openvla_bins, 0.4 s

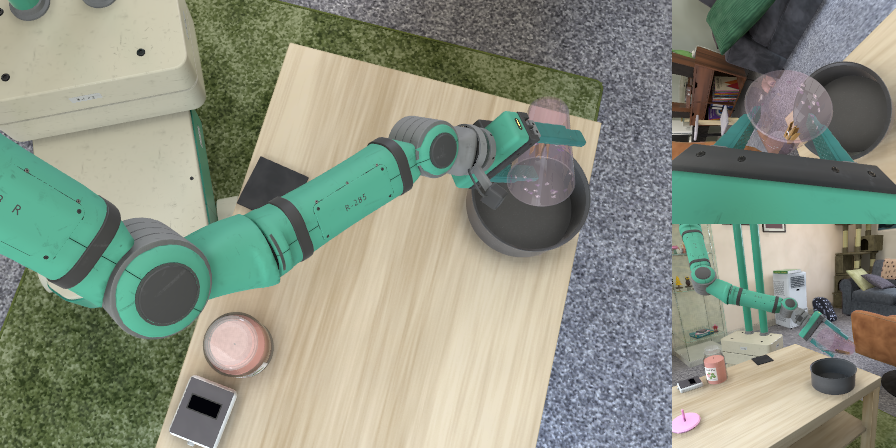R 334 -105 1016, 81 -1 59, -51 48 71, 86. Camera 1591, 0 -24 -97

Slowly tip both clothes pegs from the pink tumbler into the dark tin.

148 92 144 184 139 146 164
